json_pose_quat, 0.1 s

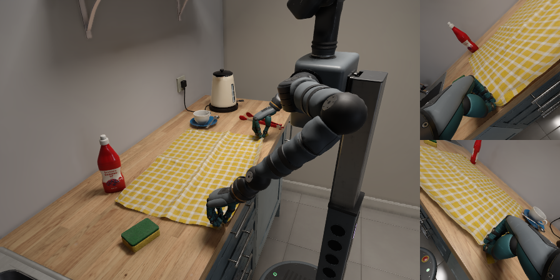R 323 -150 39, -4 15 -99, 83 56 5, 0, tips 15 36 125, 21 50 126, 4 51 125, -12 47 122, -28 49 109. L 173 409 36, 5 0 -100, -100 -7 -5, 0, tips 14 -40 125, 19 -53 126, 4 -50 126, -12 -47 122, -28 -49 109. Camera -202 962 639, 53 -72 -45, -82 -58 -4
{"right": {"position": [0.323, -0.150, 0.039], "rotation": [0.053, -0.468, -0.881, -0.054], "gripper": 0.000, "thumb": [0.015, 0.036, 0.125], "index": [0.021, 0.050, 0.126], "middle": [0.004, 0.051, 0.125], "ring": [-0.012, 0.047, 0.122], "little": [-0.028, 0.049, 0.109]}, "left": {"position": [0.173, 0.409, 0.036], "rotation": [0.017, -0.732, 0.681, -0.017], "gripper": 0.000, "thumb": [0.014, -0.040, 0.125], "index": [0.019, -0.053, 0.126], "middle": [0.004, -0.050, 0.126], "ring": [-0.012, -0.047, 0.122], "little": [-0.028, -0.049, 0.109]}}

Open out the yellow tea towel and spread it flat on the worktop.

{"right": {"position": [0.310, -0.154, 0.024], "rotation": [0.067, -0.461, -0.884, -0.041], "thumb": [0.017, 0.058, 0.117], "index": [0.020, 0.040, 0.122], "middle": [0.004, 0.047, 0.123]}, "left": {"position": [0.161, 0.407, 0.022], "rotation": [0.005, -0.732, 0.681, -0.003], "thumb": [0.017, -0.064, 0.114], "index": [0.019, -0.037, 0.120], "middle": [0.005, -0.043, 0.122], "little": [-0.028, -0.050, 0.109]}}
